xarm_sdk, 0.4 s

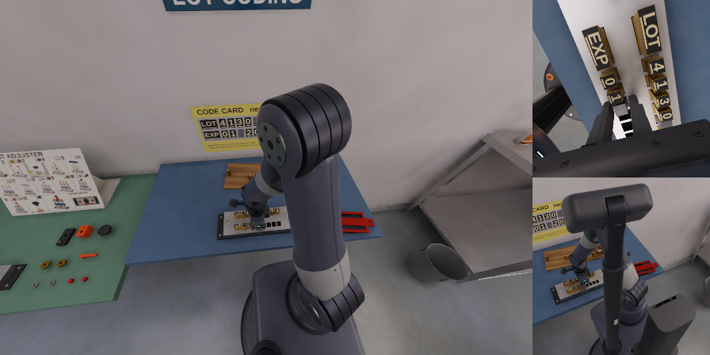R 329 143 43, 0 -2 -100, 100 -1 0, 24. Base. Head -6 50. Camera 17 146 713, 63 -7 -77, -11 -99 0
arm.set_servo_cartesian([329.2, 142.5, 43.0, 179.8, 1.1, 89.5])
arm.set_gripper_position(186)
base.move(0.0, 0.0, 0.0)
head.move(-6.2, 50.4)

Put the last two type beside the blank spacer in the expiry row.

arm.set_servo_cartesian([338.5, 146.8, 76.7, 179.7, 0.7, 86.5])
arm.set_gripper_position(232)
